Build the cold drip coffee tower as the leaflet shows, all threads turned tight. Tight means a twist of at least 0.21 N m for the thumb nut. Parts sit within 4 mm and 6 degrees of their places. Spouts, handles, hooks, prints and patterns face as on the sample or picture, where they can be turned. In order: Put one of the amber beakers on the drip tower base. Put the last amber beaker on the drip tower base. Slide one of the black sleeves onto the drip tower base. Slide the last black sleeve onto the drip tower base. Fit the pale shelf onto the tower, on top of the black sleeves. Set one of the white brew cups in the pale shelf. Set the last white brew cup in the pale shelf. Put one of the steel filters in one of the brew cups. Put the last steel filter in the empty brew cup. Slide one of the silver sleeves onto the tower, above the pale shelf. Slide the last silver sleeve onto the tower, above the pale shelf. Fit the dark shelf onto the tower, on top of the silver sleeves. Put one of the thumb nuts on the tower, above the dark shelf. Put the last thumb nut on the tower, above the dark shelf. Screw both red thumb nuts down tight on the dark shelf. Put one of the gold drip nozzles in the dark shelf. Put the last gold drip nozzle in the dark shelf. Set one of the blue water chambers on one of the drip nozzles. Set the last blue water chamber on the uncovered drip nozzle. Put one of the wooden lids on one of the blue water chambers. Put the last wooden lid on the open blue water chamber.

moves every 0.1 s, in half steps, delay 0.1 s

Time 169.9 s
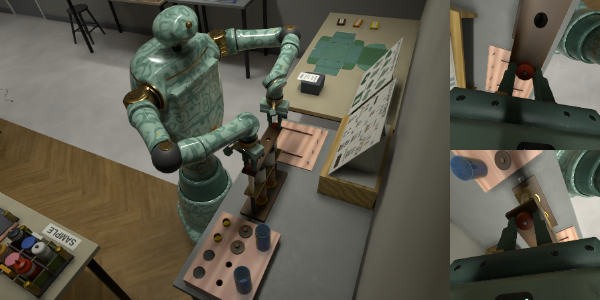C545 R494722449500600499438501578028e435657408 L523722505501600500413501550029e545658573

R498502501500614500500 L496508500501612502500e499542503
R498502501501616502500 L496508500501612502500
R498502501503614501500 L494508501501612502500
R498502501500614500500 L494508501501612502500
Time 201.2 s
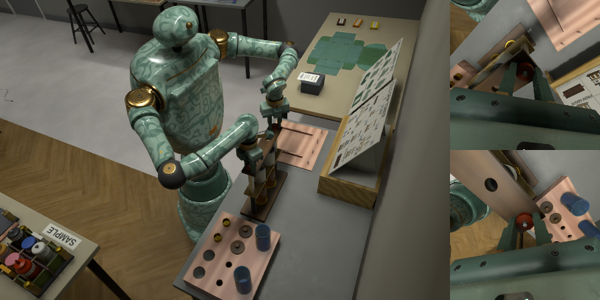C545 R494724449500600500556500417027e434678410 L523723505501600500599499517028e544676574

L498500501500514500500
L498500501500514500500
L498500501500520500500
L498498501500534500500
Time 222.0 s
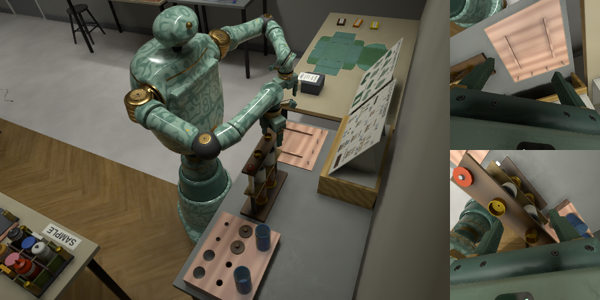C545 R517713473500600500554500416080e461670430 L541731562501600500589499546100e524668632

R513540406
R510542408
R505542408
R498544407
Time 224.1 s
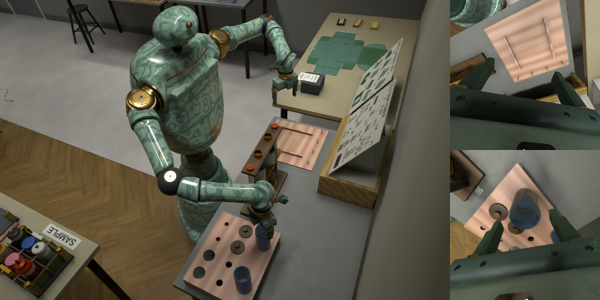C545 R501757403500600500554500416080e431688411 L541731562501600500589499546100e524668632

R499550503
R499558503
R498546501
R500526500
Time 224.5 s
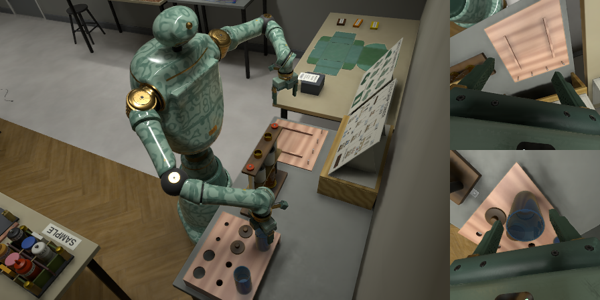C545 R501767403500600500554500416080e432693414 L541731562501600500589499546100e524668632

R500510500
hold
hold
R500498500500500500470
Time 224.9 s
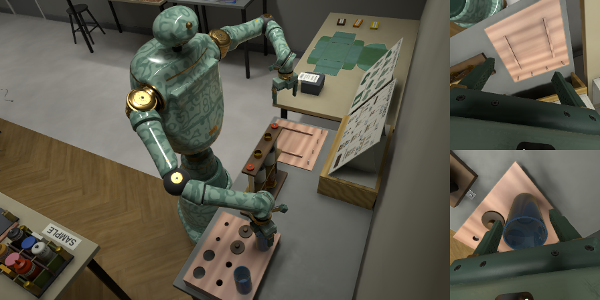C545 R501771404500600500554500416080e433695416 L541731562501600500589499546100e524668632

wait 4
R498500501500500500491
hold
hold
hold
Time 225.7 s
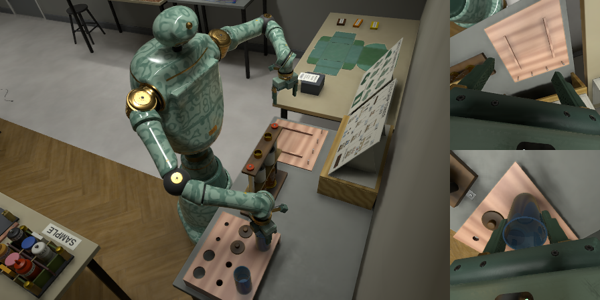C545 R501771404500600500554500416057e433695416 L541731562501600500589499546100e524668632

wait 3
R497484499
R500466500
R506442508
R513426521
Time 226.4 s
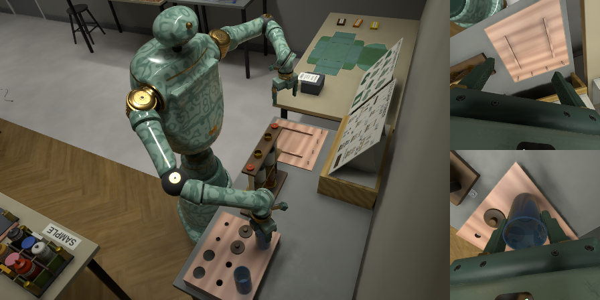C545 R501766404500600500554500416057e432693414 L541731562501600500589499546100e524668632

R523420538
R530420552
R537424560e532474506
R541426564
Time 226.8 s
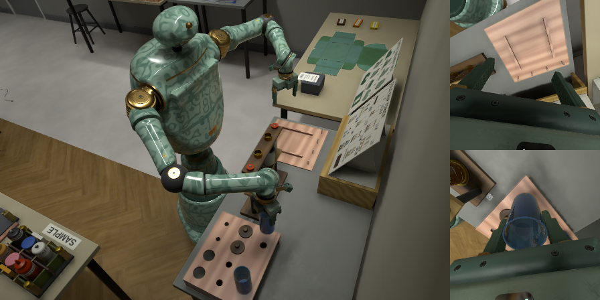C545 R508747414500600500554500416057e436684413 L541731562501600500589499546100e524668632

R542430566
R539430570
R534432572
R529432575
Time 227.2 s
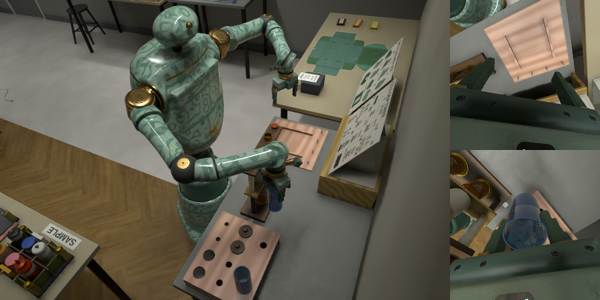C545 R517731430500600500554500416057e446677416 L541731562501600500589499546100e524668632

R521432577
R514434578
R507434581
R501436582
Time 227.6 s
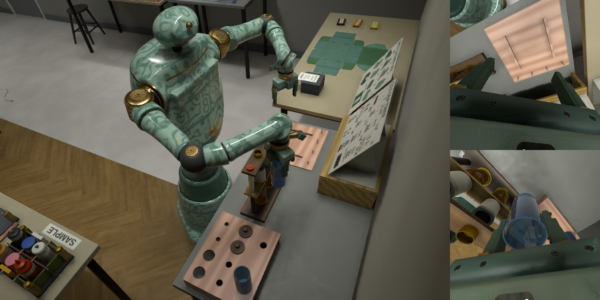C545 R520717447500600499554500416057e453670421 L541731562501600500589499546100e524668632

R493438584
R488438584
R485440586
R485442586
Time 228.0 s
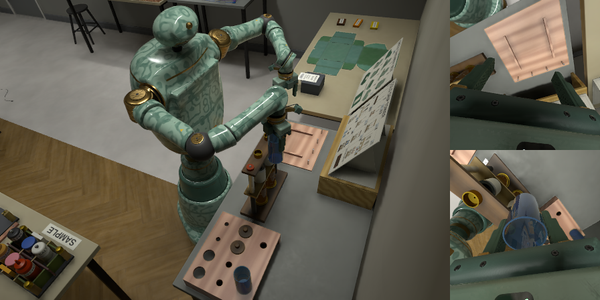C545 R518703466500600499554500416057e459663427 L541731562501600500589499546100e524668632

R485444586
R484448584
R484462575
R487480563
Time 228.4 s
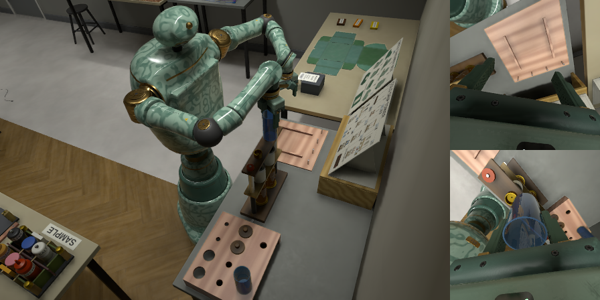C545 R515693484500600499554499416057e465657435 L541731562501600500589499546100e524668632

R492504538
R497518513
R499516503
hold
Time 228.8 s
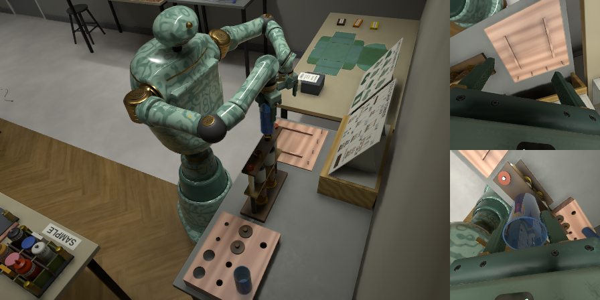C545 R514695489500600500554500416057e467658437 L541731562501600500589499546100e524668632

hold
hold
R499506498
R499514498
R500520500
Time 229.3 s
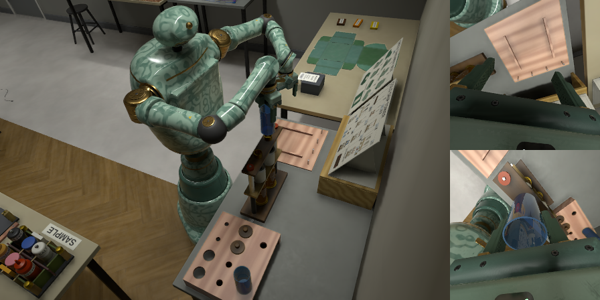C545 R514696489500600500554500416057e467659437 L541731562501600500589499546100e524668632

R500520500
R500518500
R499520498
R499522498
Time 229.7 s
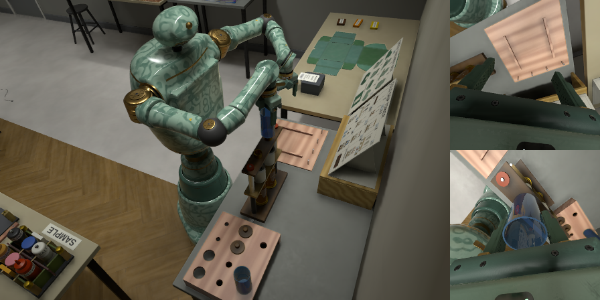C545 R514700489500600500554500416057e467662437 L540731562501600500589499546100e524668632

R500522500
R500520500
R500522500
hold
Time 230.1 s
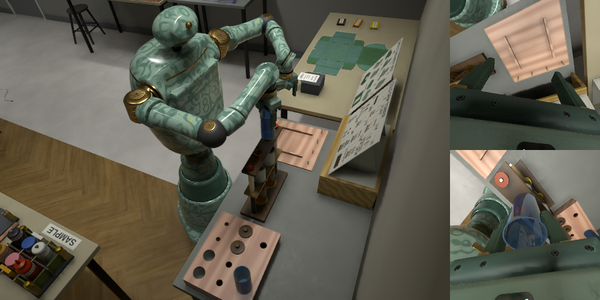C545 R514701489500600500554499416057e467663437 L540731562501600500589499546100e524668632

R499522498
hold
hold
R499512498
R497502499500500500517
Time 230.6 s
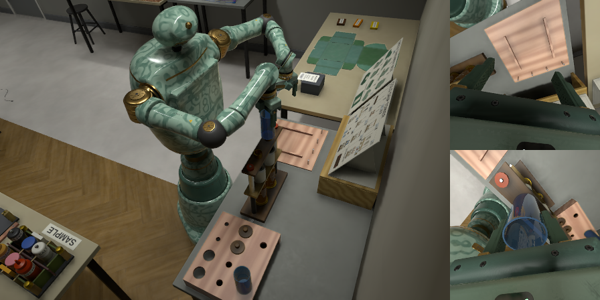C545 R514701489501600500554499416057e467663437 L540731562501600500589499546100e524668632

hold
R498500501
R498498501
R498496501
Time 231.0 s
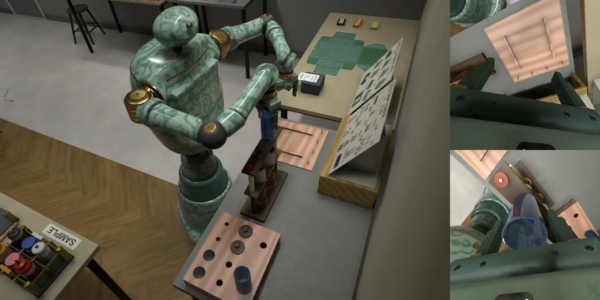C545 R514702489501600500554499416074e467664436 L541731562501600500589499546100e524668632

R500482500e502494504
R500462500
R497436499
R497420495500500500506
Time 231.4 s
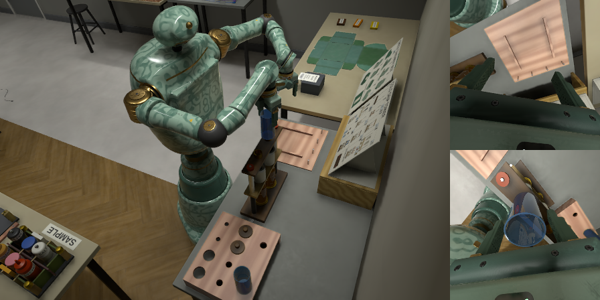C545 R514698489501600500554499416074e467661437 L541731562501600500589499546100e524668632

R493434477502502499500
R485462456501502497500
R478494430501502497500
R472520413503504496500
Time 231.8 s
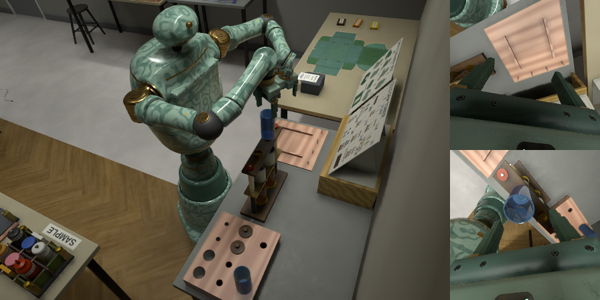C545 R512684484502600500553499415080e464652434 L541731562501600500589499546100e524668632

R470540408504506496500
R472550409504506494500
R473552411504506494500
R471552411502506495500
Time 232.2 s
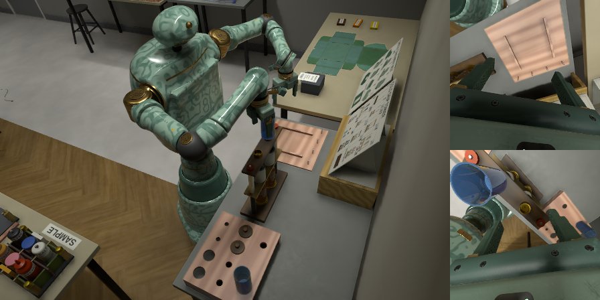C545 R507692464506600503550500413080e451660418 L541731562501600500589499546100e524668632

R472554409502506495500
R472554409504506494500
R472552409504506494500
R472552409504506494500
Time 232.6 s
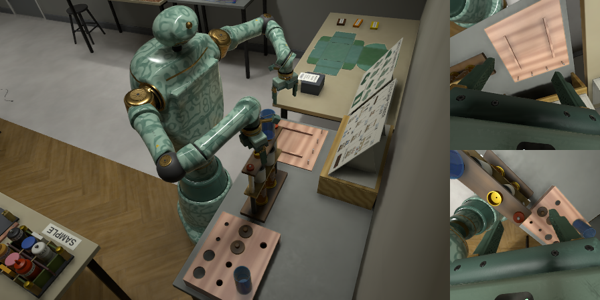C545 R500705442512599506545500411080e429671406 L541731562501600500589499546100e524668632

R472552409501506493500
R470554410501506493500
R470552410504506494500
R472552409503506492500
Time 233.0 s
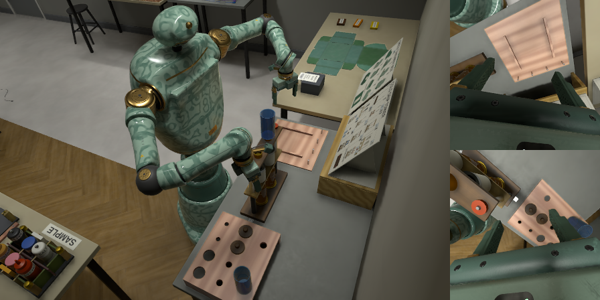C545 R494715424516598507542500409080e417676403 L541731562501600500589499546100e524668632

R472552409503506492500
R472552409501506493500
R473552411501506493500
R473554411503506492500
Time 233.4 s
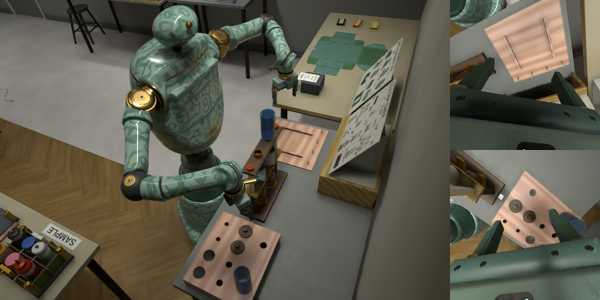C545 R488727404522597509538500408080e404681403 L541731562501600500589499546100e524668632

R472554409503506492500
R472552409501506493500
R473554411502506495500
R476556411502506495500
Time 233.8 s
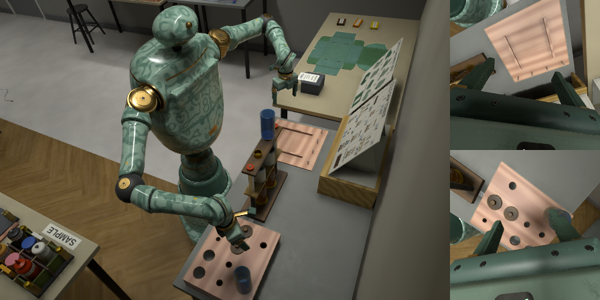C545 R482739383528596510534500406080e399684403 L541731562501600500589499546100e524668632

R480558416499504494500
R486560427500504496500
R495552455
R505538484
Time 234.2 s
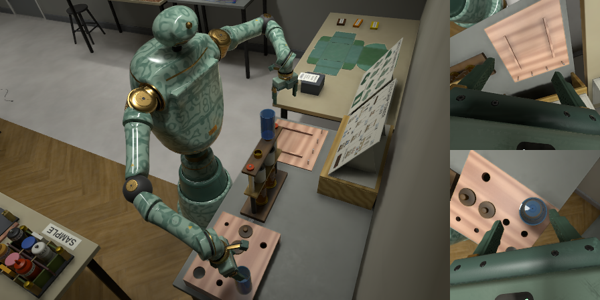C545 R477752365532594511531501405080e405688405 L541731562501600500589499546100e524668632

R505518497
R503504501
hold
hold
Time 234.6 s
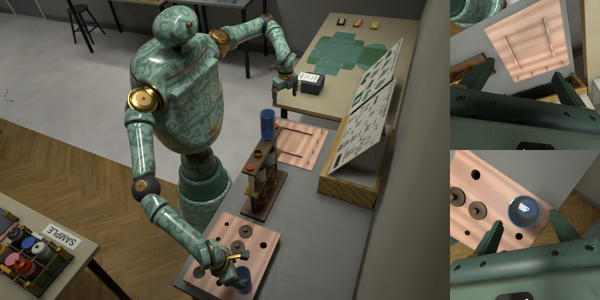C545 R478757363532594510531500405080e410690406 L541731562501600500589499546100e524668632

hold
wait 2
R501498502
hold
R500498500
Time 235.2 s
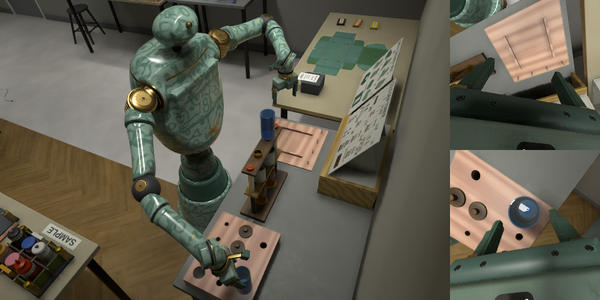C545 R478757363532594510530500405080e410690406 L541731562501600500589499546100e524668632

hold
hold
R505514502499500498500
R512532505
R515548508
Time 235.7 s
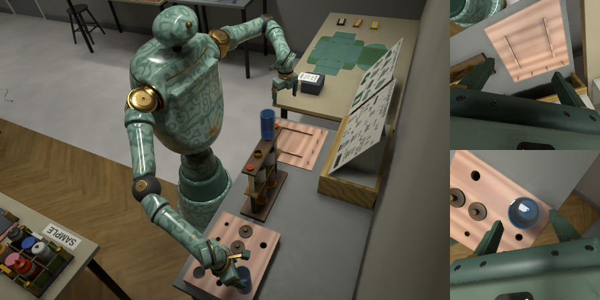C545 R479758363532594510531500405080e411690407 L541731562501600500589499546100e524668632

R517556507502500499500
R513544504
R508524503
R503510501
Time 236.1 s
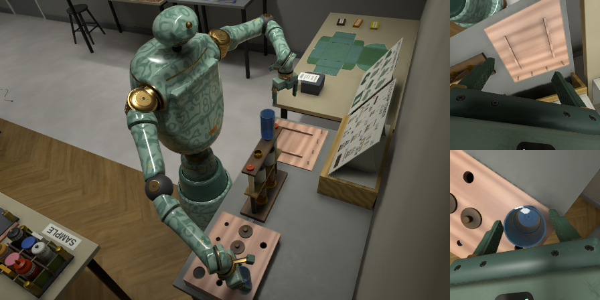C545 R483770364533594511531501405080e420695411 L541731562501600500589499546100e524668632

hold
hold
R500498500498500501470
hold
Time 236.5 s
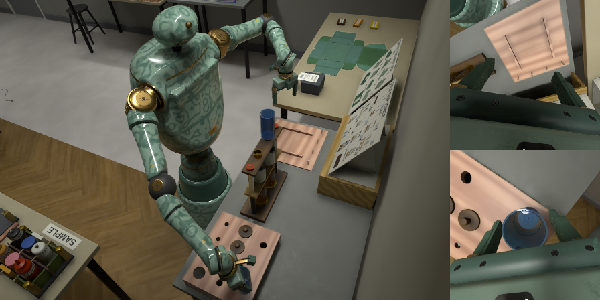C545 R483770364533594511531500405080e421695411 L541731562501600500589499546100e524668632

hold
hold
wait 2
R500500500499500498490
R500496500
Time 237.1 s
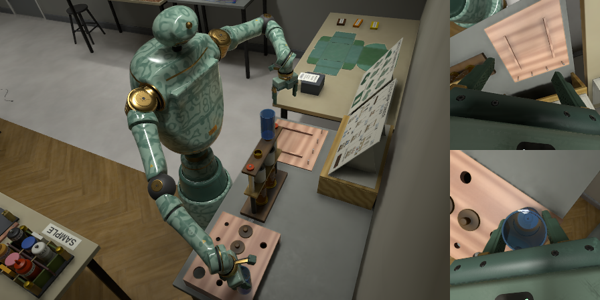C545 R483770364533594510531500405058e421695411 L541731562501600500589499546100e524668632

R500484500500500500500
R501466502
R504444509
R512428523500498500500
